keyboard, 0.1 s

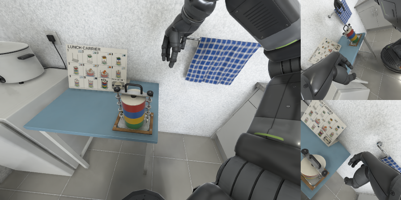R 76 129 364, 0 100 0, -18 0 98, 41, tips 15 19 125, 23 75 126, 6 75 126, -10 40 66, -22 39 59. L -457 180 17, 1 100 0, -70 1 -72, 5, tips 15 -32 124, 15 -62 126, 6 -43 74, -10 -40 66, -22 -39 59. Base. Head -31 35. Camera 1282, 5 67 74, 100 -8 0

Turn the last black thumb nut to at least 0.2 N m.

esc
